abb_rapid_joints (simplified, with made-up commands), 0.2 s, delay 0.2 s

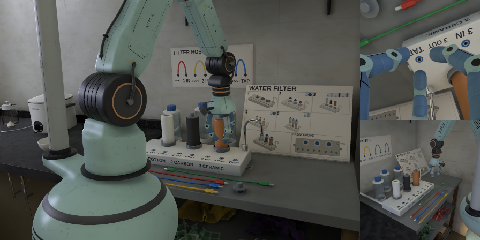R joints -1 23 122 1 29 -57, 409 13 152, 2 1 -100, 53 85 2, 28, tips 0 -22 146, 19 11 146, -19 11 146. Torso joints 318. Base. Camera -372 -605 495, 66 70 -27, 71 -70 -6
MoveAbsJ [-1.4,22.9,122.4,1.1,29.4,-57.4], v10, fine, tool0;
g_MoveTo 28.1;
Set_thumb [0.0,-22.0,146.1];
Set_index [18.9,10.8,146.2];
Set_middle [-19.4,11.2,146.3];
Set_torso [318.4];
Set_base [0.0,0.0,0.0];

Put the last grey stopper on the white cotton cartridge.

MoveAbsJ [9.5,28.6,127.9,2.3,18.4,-60.2], v300, fine, tool0;
g_MoveTo 28.3;
Set_thumb [0.0,-22.1,146.1];
Set_index [19.2,10.6,146.5];
Set_middle [-19.4,11.1,146.4];
Set_base [0.0,-0.1,0.0];
